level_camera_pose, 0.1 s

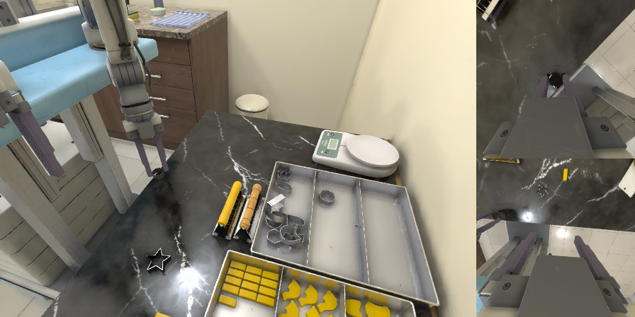R -264 229 203, 0 100 0, -29 0 -96, 80. L -206 434 464, 14 96 -24, -86 -1 -51, 30. Camera 473, 0 65 76, 100 -1 0
R434557301500600500471500404080 L448609366514596476414499449030

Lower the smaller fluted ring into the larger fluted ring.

L456596365515596477417499444026
